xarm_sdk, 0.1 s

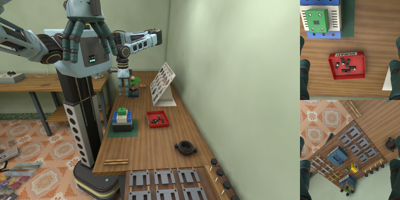R 400 -299 507, 0 0 -100, 18 98 0, 112, tips 19 -66 131, 19 66 131, -19 66 132, -19 -66 131. L 269 29 235, 2 -1 -100, -48 87 -2, 112, tips 18 66 131, 19 -66 131, -19 -66 131, -19 66 131. Base. Camera 721 -604 582, -36 80 -48, 91 42 3
right.set_servo_cartesian([400.4, -299.2, 506.6, 179.9, 0.0, 169.5])
right.set_gripper_position(850)
right.move_thumb(18.7, -65.8, 131.1)
right.move_index(18.6, 66.0, 131.3)
right.move_middle(-18.6, 66.0, 131.6)
right.move_ring(-18.6, -66.1, 131.5)
left.set_servo_cartesian([269.5, 28.9, 234.5, -179.1, 0.8, -151.0])
left.set_gripper_position(850)
left.move_thumb(18.1, 66.5, 131.3)
left.move_index(18.6, -65.8, 130.8)
left.move_middle(-18.6, -66.1, 130.8)
left.move_ring(-18.6, 66.1, 131.0)
base.move(0.0, 0.0, 0.0)

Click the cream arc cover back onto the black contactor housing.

finish()
